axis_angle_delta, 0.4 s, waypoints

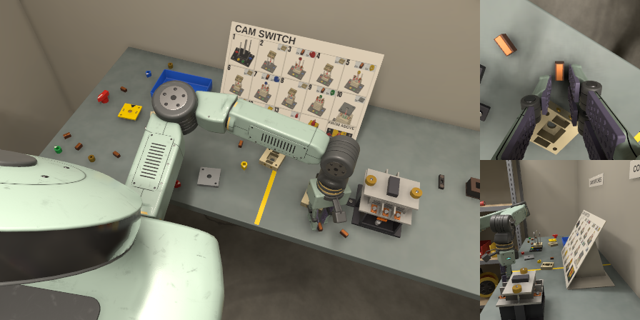R 506 -373 24, -5 -2 -100, -33 94 0, 20. Base. Camera 24 -224 885, 59 7 -80, 16 -99 2

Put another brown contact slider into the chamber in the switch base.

gripper: 0.9
